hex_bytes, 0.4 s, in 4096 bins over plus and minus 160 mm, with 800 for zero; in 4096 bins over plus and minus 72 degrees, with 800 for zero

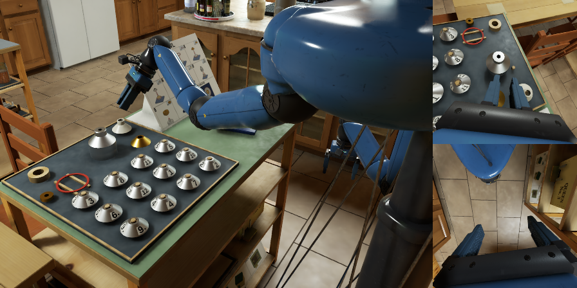R 485 820 1135, 0 100 -2, -93 1 37, 94. L -301 534 1109, -55 78 -28, -46 0 89, 24. Base. Camera 1579, 1 53 85, 100 -2 0

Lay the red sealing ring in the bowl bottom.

800800800800800800000B2F66CB3588C7CA73BBEF800800800
